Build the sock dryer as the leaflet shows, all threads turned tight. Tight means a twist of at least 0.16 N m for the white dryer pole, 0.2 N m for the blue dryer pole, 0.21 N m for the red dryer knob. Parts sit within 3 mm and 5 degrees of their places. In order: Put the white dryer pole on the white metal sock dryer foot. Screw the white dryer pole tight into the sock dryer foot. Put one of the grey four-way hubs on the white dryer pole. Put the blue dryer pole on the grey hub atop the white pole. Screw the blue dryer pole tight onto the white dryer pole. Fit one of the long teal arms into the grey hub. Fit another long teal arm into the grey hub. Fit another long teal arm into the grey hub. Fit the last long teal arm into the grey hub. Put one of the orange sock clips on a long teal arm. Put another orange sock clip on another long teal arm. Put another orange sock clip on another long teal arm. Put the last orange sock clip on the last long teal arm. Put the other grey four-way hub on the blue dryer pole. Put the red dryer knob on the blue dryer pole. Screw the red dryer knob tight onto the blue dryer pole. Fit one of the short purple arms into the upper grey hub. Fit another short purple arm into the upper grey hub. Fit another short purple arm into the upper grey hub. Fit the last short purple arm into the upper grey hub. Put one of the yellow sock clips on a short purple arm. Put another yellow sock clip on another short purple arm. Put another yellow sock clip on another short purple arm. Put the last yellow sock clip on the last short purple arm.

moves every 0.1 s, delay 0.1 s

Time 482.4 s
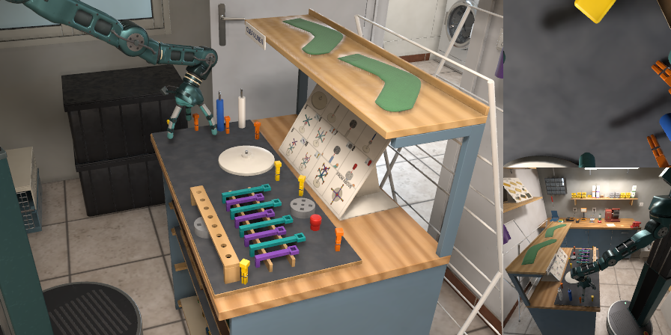C530 R449691643500600500574500567148t500416653i573542653m427542653e411609622

hold
R501496508501499499500t500502501i497498501m503498501
R503491520502497498500t500509503i488493504m512493504
R506481531503499496500t500505500i496498500m504498500
R510471536503504495500i498499499m502499499
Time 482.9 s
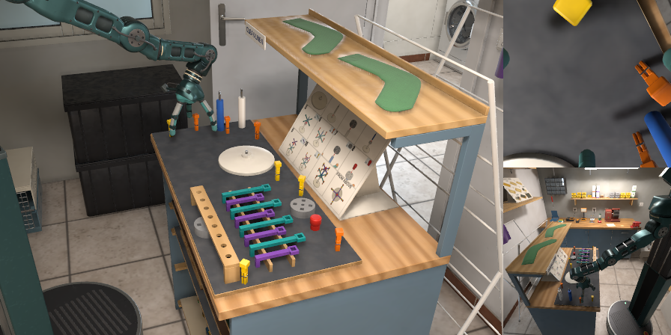C530 R451687650503600503573496568136t500422654i565538655m435538655e412605626

R507470536503513496500t500505498i497498498m503498498
R499475534503523498500t500507499i498499499m502499499
R487486531502529501500t500508502i489494502m511494502
R476493530501531504500t500499499i500500499m500500499
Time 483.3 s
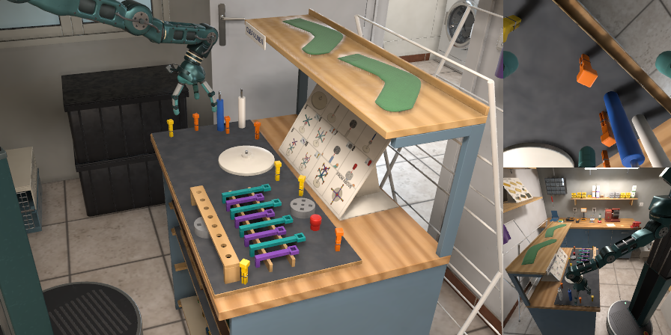C530 R450677665508600504589491544127t500429653i562536653m438536653e413595632

R466499532499532506500t500502499i496498499m504498499
R460502535498531506500t500508499i494497499m506497499
R457503538498530505500t500511500i491495499m509495499
R455503539499529503500t500510500i491495500m509495500
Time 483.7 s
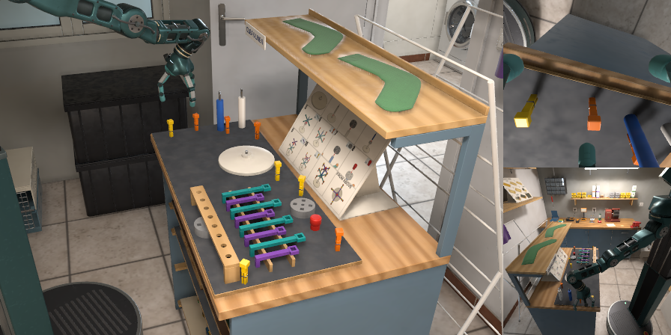C530 R434677680501600500600499500111t500436653i555532653m445532653e405602635

R454502539500529501500t500507500i490494500m510494500
R452501538500530500500t500505500i490494500m510494500
R451500535500531500500t500505500i490494500m510494500
R450499533501532500500t500507500i490494500m510494500
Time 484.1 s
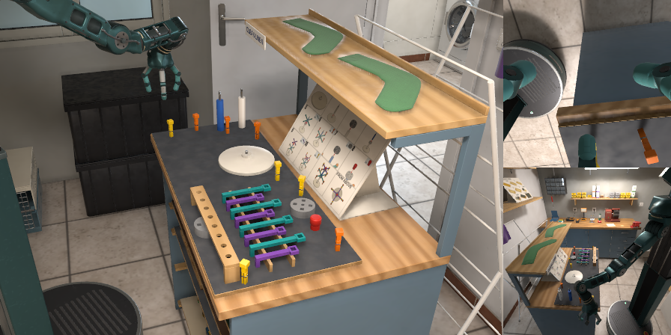C530 R414678696500600499591499458088t500443653i543525653m457525653e391616636

R450498531501532500500t500508500i490494500m510494500
R450497529501532500500t500509500i490494500m510494500
R450496526500533500500t500511500i495497500m505497500
R450496523500532500500t500512500i495497500m505497500
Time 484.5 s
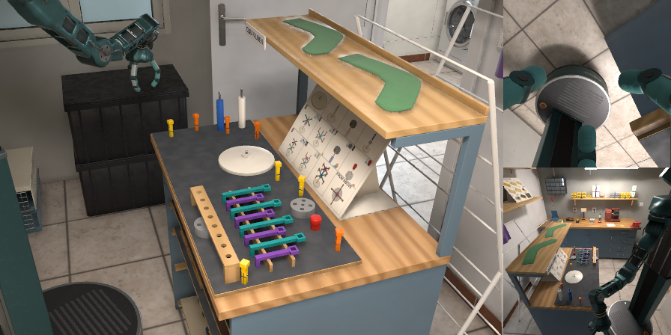C530 R395677707500600499566499425066t500453653i533519653m467519653e379623635

R452495520500530500500t500512500i496498500m504498500
R456496518501527500500t500507499i488493497m512493497
R463497514501522500500t500515495i478487491m522487491
R470497511501518500500t500503499i497499499m503499499
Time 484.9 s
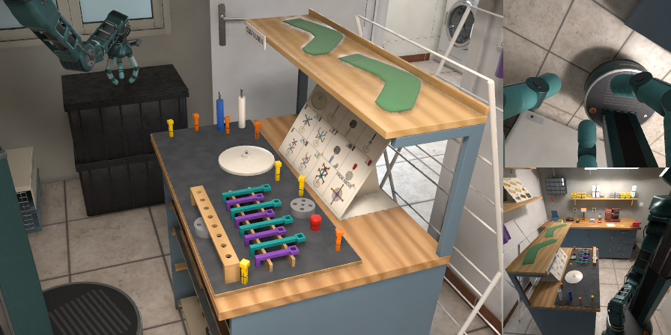C530 R375675715500600500530500405045t500466652i525514651m475514651e366627635

R480498507501512500500t500498502i508505503m492505503
Rt500494503
R499500500
hold
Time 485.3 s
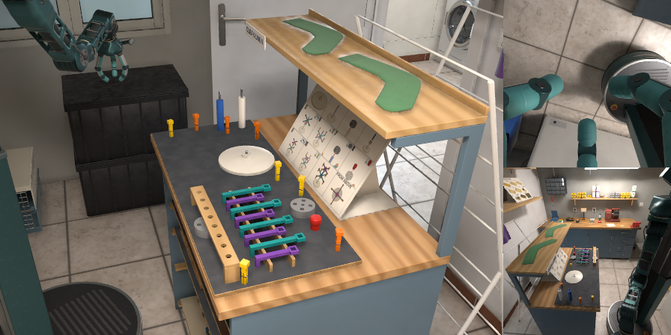C530 R368674718500600500516500401049t500467653i528516653m472516653e360628636

hold
hold
B500500498
B500500489
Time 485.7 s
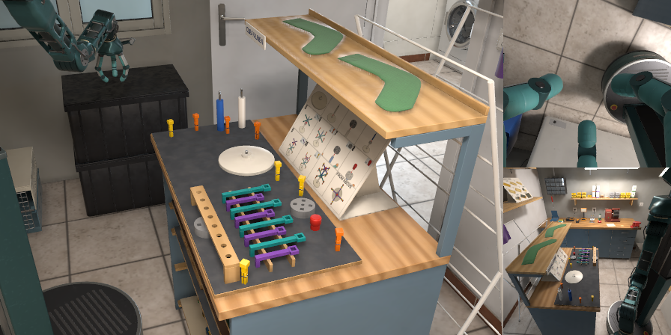C530 R369674718500600500517500401050t500466653i529517653m471517653e361628636

B500500472
R501500499 B500500454
R502500499 B500500440
R502500499500501500500 B500500434
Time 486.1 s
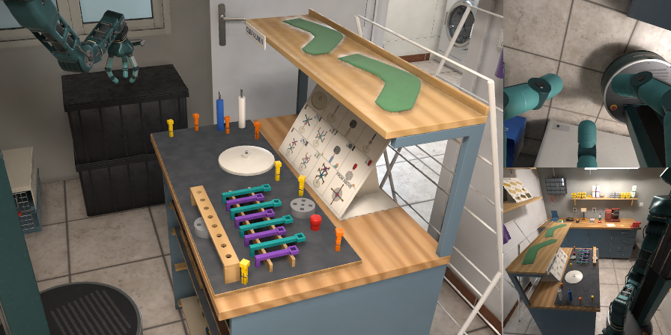C530 R382674714500600500507500400050t500466653i529517653m471517653e365628634

R502500499 B500500435
B500500444
R499500500 B500500456
B500500473
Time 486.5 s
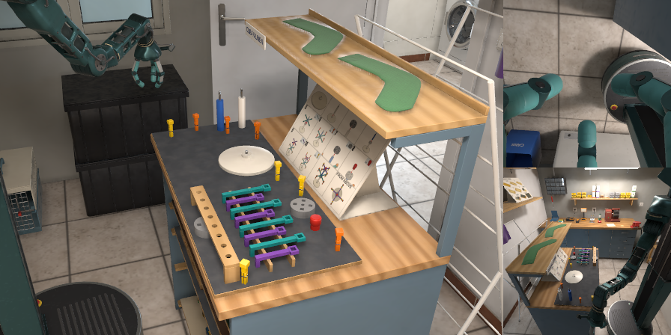C530 R410674702500600500487500401050t500466653i529517653m471517653e378628626

R498500501 B503500491
R498500501500499500500 B514500501
B529500502
B542500501
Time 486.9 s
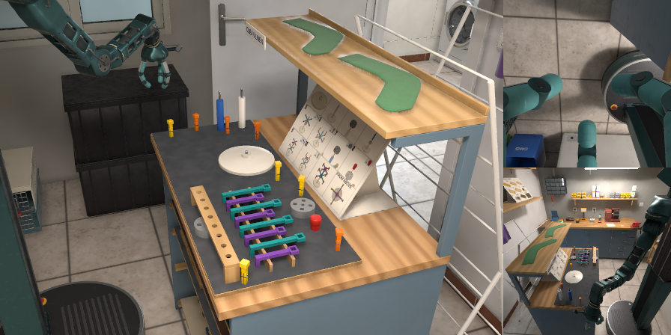C530 R415673703501600501486501401050t500466653i529517653m471517653e384628628

B545500501
B539500500
B525500500
B509500496
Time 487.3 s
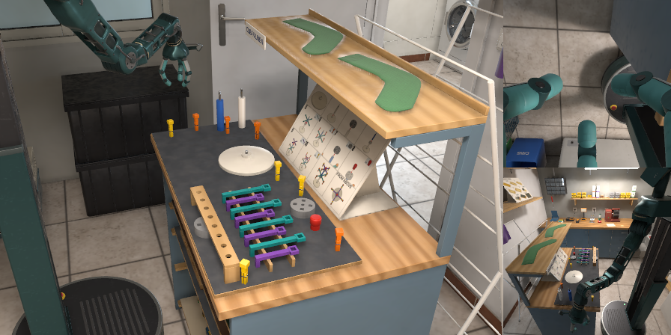C530 R433675711499600500486500401050t500466653i529517653m471517653e399628634

B499500484
B497500469
R499498498 B499500463
B500500471
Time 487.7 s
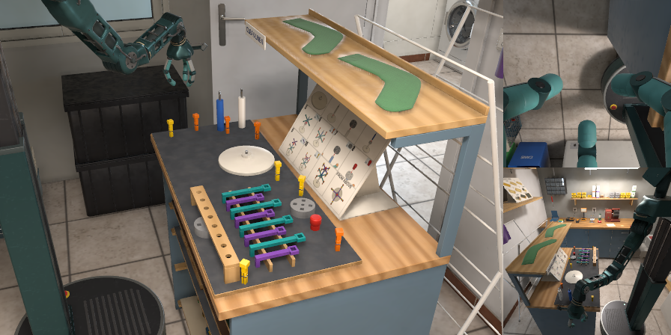C530 R438673704501600500479501402050t500466653i529517653m471517653e402628631

hold
R501501502
R496499501
hold
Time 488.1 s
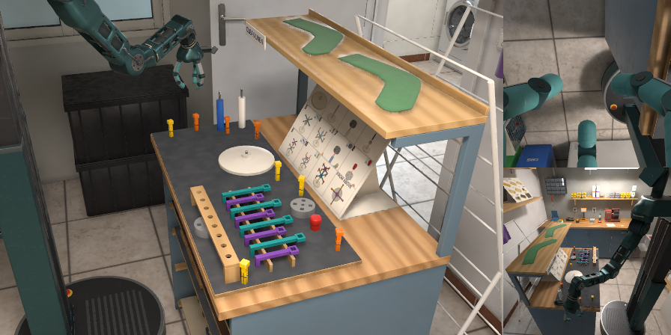C530 R444674703500600500477500403050t500466653i529517653m471517653e404628630

hold
hold
hold
hold
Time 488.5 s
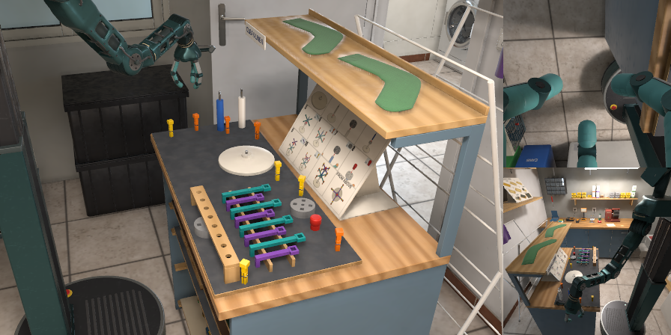C530 R443674703500600500477500403050t500466653i529517653m471517653e404628630

hold
hold
hold
R501504500e500504500
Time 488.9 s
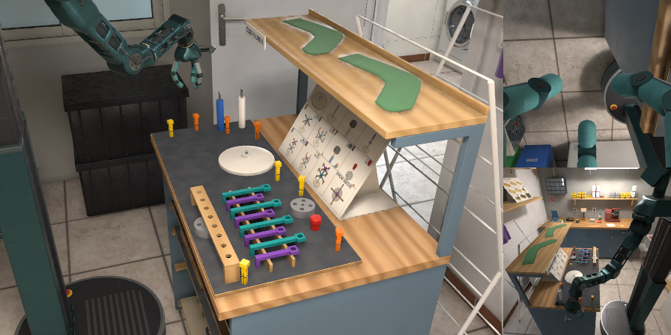C530 R442674703500600500477500403050t500466653i529517653m471517653e404628630

R501511500e500511500
R500516500e500516500
R500515500e500516500
R500508500e500510500
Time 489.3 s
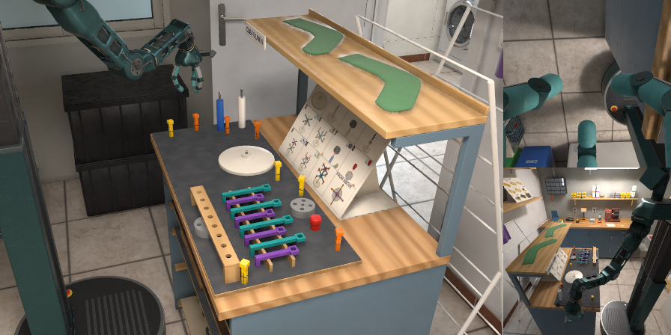C530 R443680703500600500477500403050t500466653i529517653m471517653e404633630

R500502500
hold
hold
hold
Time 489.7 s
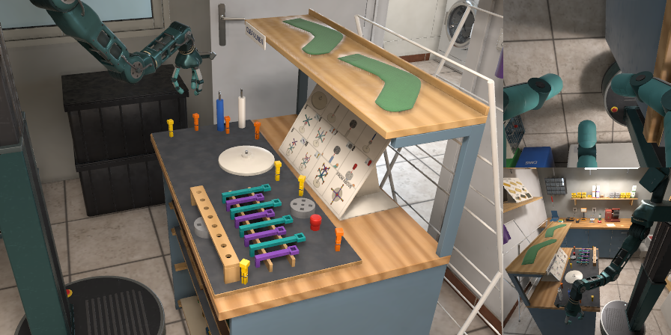C530 R443680703500600500477500403050t500466653i529517653m471517653e404634630

R510495496500501500500t500501500
R521488491
R531483487500502501500
R536481484499503501500
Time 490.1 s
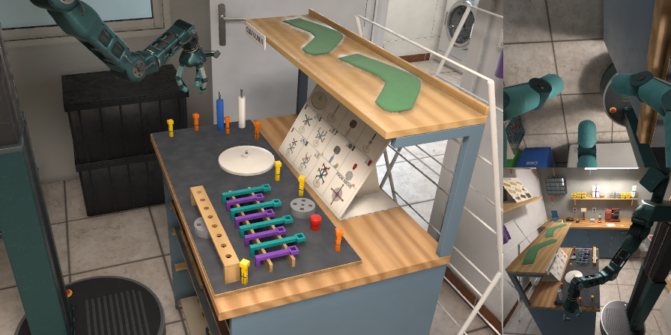C530 R450676700500600500476500403049t500467653i529517653m471517653e408632630

R538479481499503501500
R536479480499503500500
R532481479499504500500
R528485479499505499500t500499500
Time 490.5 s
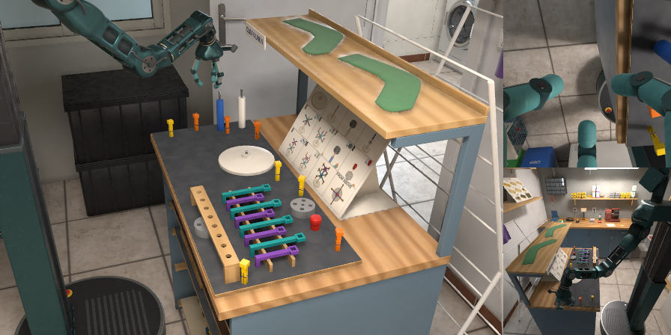C530 R464669693499600499472499404049t500467653i529517653m471517653e415629630

R522491481499506498500
R515496483498506498500
R508499490
R503500497499502499500
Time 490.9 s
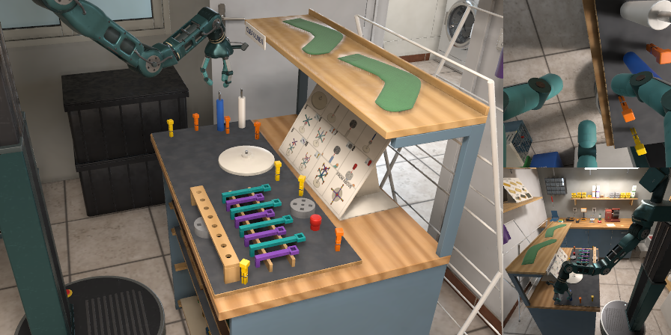C530 R473665685501600497464498407050t500466653i529517653m471517653e420627627

hold
hold
hold
hold
R503505493502503500500
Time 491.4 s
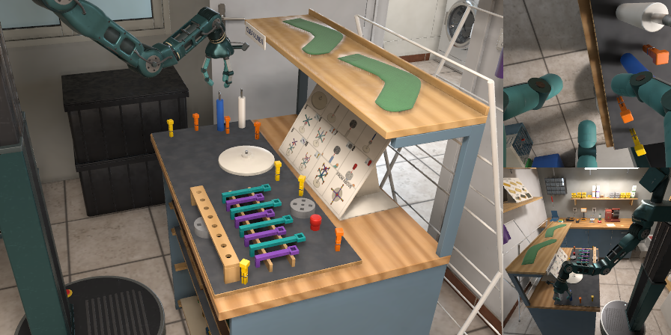C530 R473665685502600497463498407050t500466653i529517653m471517653e419627627

R506512486503507500500
R509521480502509499500
R510526479501509498500
R506528479501508500500
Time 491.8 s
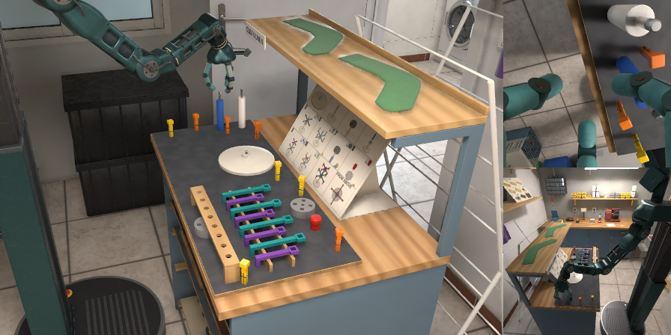C530 R476672679502600500454501411050t500466653i529517653m471517653e417632621

R501526483501506501500
R502520488501505501500
R504512492500503501500
R504504496
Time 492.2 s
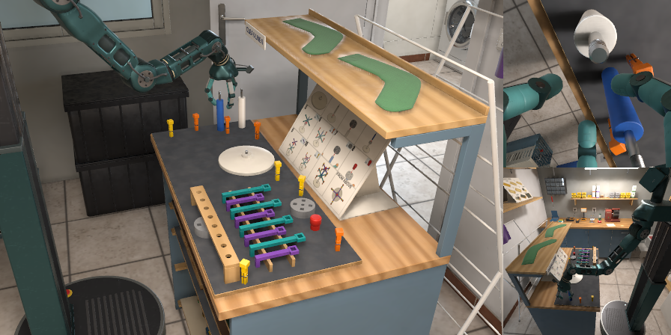C530 R477681673501600501447501415050t500466653i529517653m471517653e416636617

hold
hold
hold
hold
R511499500
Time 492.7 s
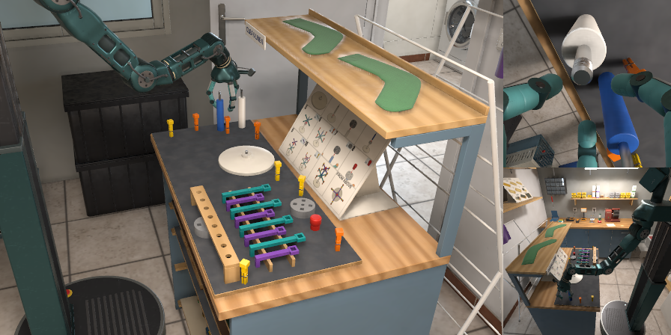C530 R478682672501600500446501416050t500466653i529517653m471517653e416635617

R523499500499500501500
R529499499
R526500499
R519500499
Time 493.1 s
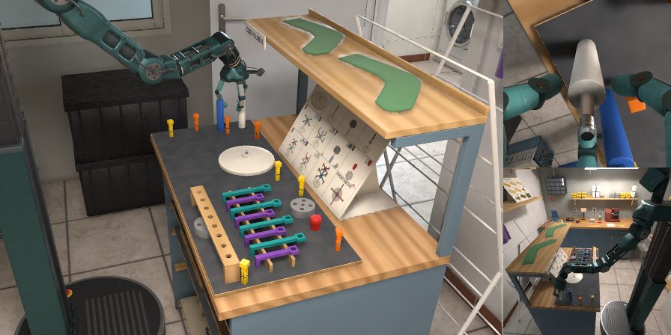C530 R488682672500600499446499416050t500466653i529517653m471517653e424628619

R511499499
R506499499
R503500500
R502500500
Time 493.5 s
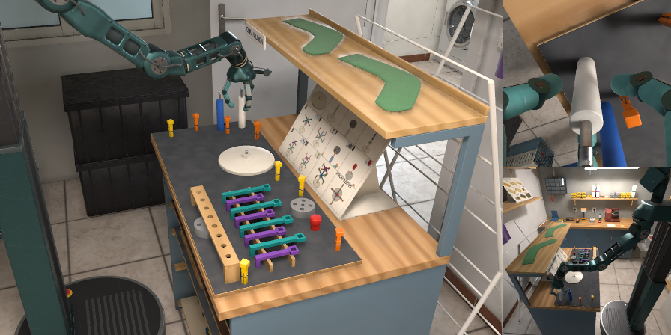C530 R491681671500600499446499416050t500466653i529517653m471517653e427626620

hold
hold
Rt500503500i497498500m503498500
Rt500506500i495497500m505497500
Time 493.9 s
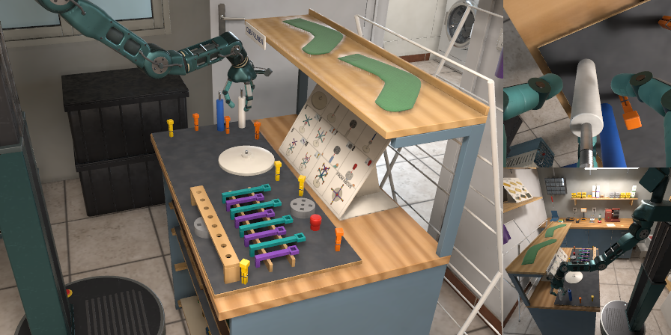C530 R492682671500600500446500416049t500467653i528516653m472516653e427626620

hold
Rt500506500i495497500m505497500
Rt500505500i495497500m505497500
Rt500505500i495497500m505497500
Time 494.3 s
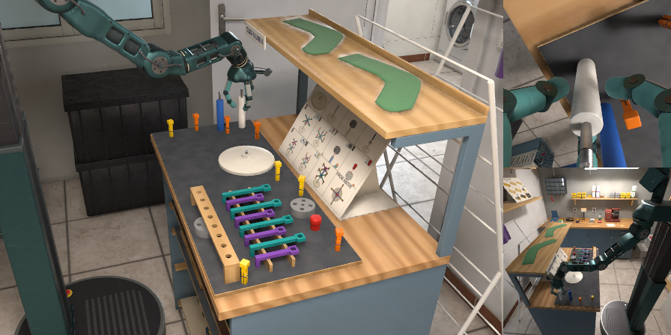C530 R492682671500600499446500416035t500475653i522513653m478513653e427626620

Rt500505500i495497500m505497500
Rt500505500i495497500m505497500
Rt500505500i495497500m505497500
Rt500505500i495497500m505497500
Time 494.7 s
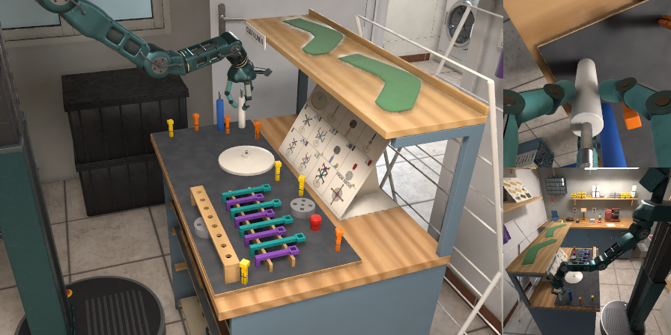C530 R492682671500600499446500416024t500480653i517510653m482510653e427626620

Rt500502499i498499499m502499499
Rt500505497i494496496m507496496
Rt500508496i489494494m511493494
Rt500511495i487492492m514492492
Ri487493493
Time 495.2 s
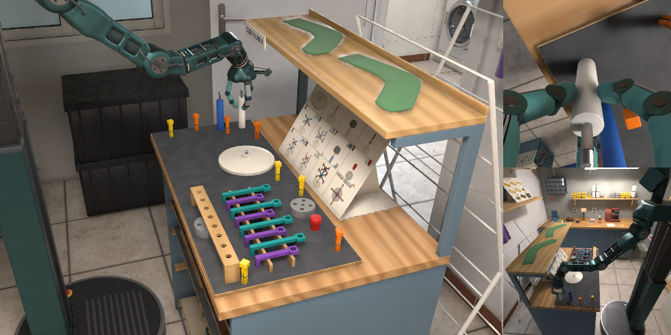C530 R492682671500600499446500416020t500482652i516509652m484509652e427626620

Rm513493493
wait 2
R500487500501501499500
R501475497501501498500
R505476485502501496500
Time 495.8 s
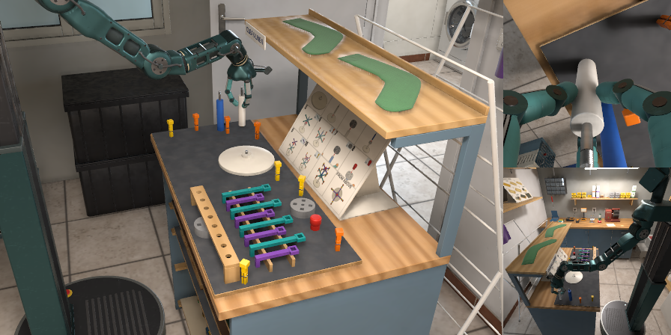C530 R492677671501600501445501416020t500482652i516509652m484509652e427626619

R507484470503501496500
R504491456501496500500
R501493449498490504500
R500493448497485505500
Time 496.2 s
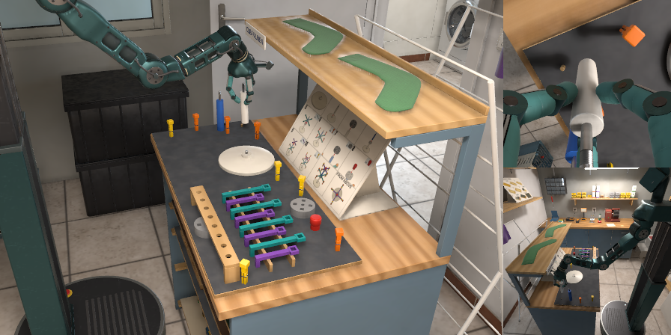C530 R494672658504600502449504414020t500482652i516509652m484509652e426631613

R501491450498482504500
R503490452499481502500
R505490453500481500500
R506490454500481499500
